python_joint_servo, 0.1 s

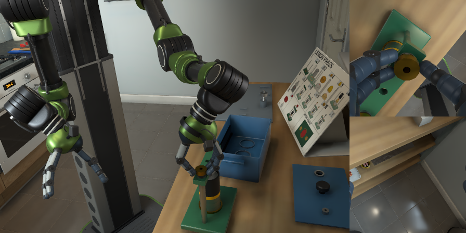R joints 34 -11 135 41 -105 53, 456 -357 212, 67 -24 -71, 1 -95 32, 126, tips 0 -75 146, 12 74 147, -12 74 147. L joints -25 51 49 41 -104 89, 645 -115 204, 1 -1 -100, -57 -82 0, 25, tips 0 21 145, 12 -20 146, -12 -21 146. Torso joints 708. Base. Camera 1101 -580 707, -67 58 -47, 69 72 -9
right.servo_j([0.586, -0.196, 2.361, 0.721, -1.837, 0.918])
right.gripper.move(0.126)
right.move_thumb(0.000, -0.075, 0.146)
right.move_index(0.012, 0.074, 0.147)
right.move_middle(-0.012, 0.074, 0.147)
left.servo_j([-0.429, 0.895, 0.858, 0.714, -1.813, 1.550])
left.gripper.move(0.025)
left.move_thumb(0.000, 0.021, 0.145)
left.move_index(0.012, -0.020, 0.146)
left.move_middle(-0.012, -0.021, 0.146)
torso.move(0.708)
base.move(0.000, 0.000, 0.000)

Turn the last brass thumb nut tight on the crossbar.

right.servo_j([0.587, -0.198, 2.362, 0.721, -1.837, 0.918])
left.servo_j([-0.438, 0.752, 1.126, 0.634, -1.560, 2.059])
left.gripper.move(0.026)
left.move_thumb(0.000, 0.021, 0.144)
left.move_index(0.012, -0.021, 0.146)
left.move_middle(-0.012, -0.023, 0.146)
